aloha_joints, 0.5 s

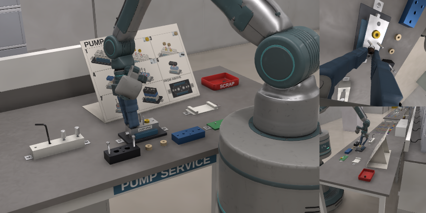R joints -32 49 99 7 47 -75, 448 285 56, -26 -6 -96, -94 -19 26, 14. Torso joints 252. Base. Camera -852 577 675, 88 -26 -39, -29 -96 -3
[-0.558, 0.860, 1.721, 0.117, 0.816, -1.307, 0.16, 0.252, 0.000, 0.000, 0.000]

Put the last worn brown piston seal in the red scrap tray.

[-0.546, 0.787, 1.756, 0.121, 0.838, -1.304, 0.07, 0.253, 0.000, 0.000, 0.000]
